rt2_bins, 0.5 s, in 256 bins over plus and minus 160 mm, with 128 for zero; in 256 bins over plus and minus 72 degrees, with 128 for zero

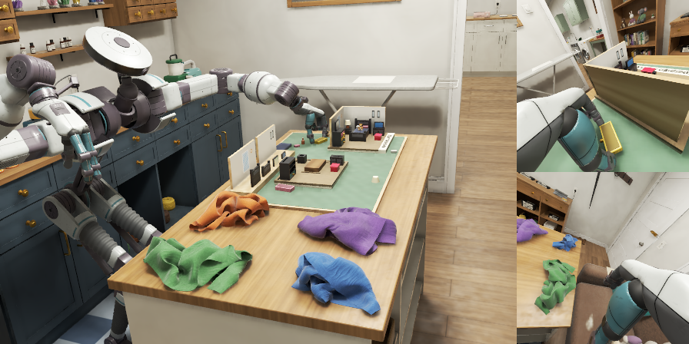R 523 -605 300, 1 1 -100, 93 -36 1, 119, tips 21 -14 152, 30 130 154, 6 130 155. L 685 610 35, 20 -6 -98, -37 -93 -1, 38, tips 21 -13 153, 22 -89 155, 9 -53 89. Base. Camera 1431 -1428 670, -43 83 -34, 90 44 -7

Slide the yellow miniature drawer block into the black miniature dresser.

0 128 128 128 128 128 128 0 128 128 128 128 128 128 128 128 128 126 54 155 130 132 92 206 128 128 128 128 129 128 128 128 123 128 128 128
